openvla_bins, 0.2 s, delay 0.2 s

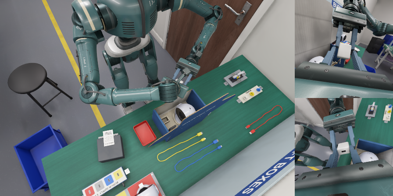R 144 -68 760, 34 -23 91, 86 46 -20, 35. L 156 -79 784, -51 78 -35, -86 -46 21, 50. Base. Camera 897, 2 -44 -90

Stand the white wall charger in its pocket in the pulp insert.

128 128 128 128 128 128 66 129 127 129 128 128 128 131 128 128 128
